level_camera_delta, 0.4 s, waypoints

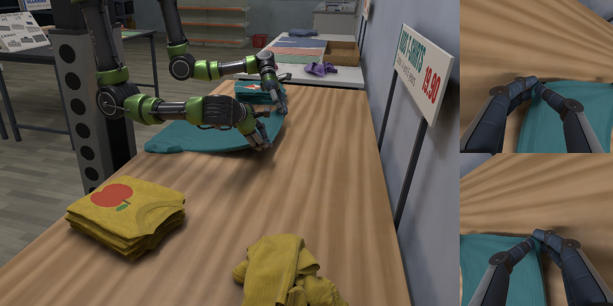R 113 442 944, 58 78 24, -16 40 -90, 0, tips 0 -5 146, 12 3 147, -12 6 148. L 200 442 1234, 35 78 -52, -37 -40 -84, 0, tips 0 3 144, 12 -7 147, -12 -10 145. Base. Camera 504, 0 45 89, 100 0 0

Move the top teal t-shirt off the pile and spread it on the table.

R541514486500499504500t500534476i500473484m500469482 L541515488502500503500t500469478i500528484m500523488 B500500500
